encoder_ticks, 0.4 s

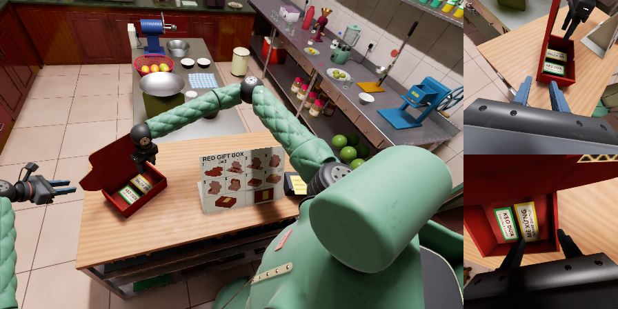R joints 91 42 -105 99 88 -73 63, 807 -182 133, 2 5 -100, -10 -99 -5, 64. L joints 69 30 -66 70 114 -77 -70, 940 82 206, -15 -74 -66, -98 19 1, 36. Torso joints 743. Base. Camera 257 257 1006, 21 -63 -75, -88 -45 13
3083,2529,858,3178,3053,1223,2764,64,2837,2394,1300,2840,3343,1172,1255,36,743,0,0,2048

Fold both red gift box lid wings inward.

3086,2657,880,3220,3100,1263,2519,58,2837,2393,1300,2838,3343,1172,1253,36,744,0,0,2048
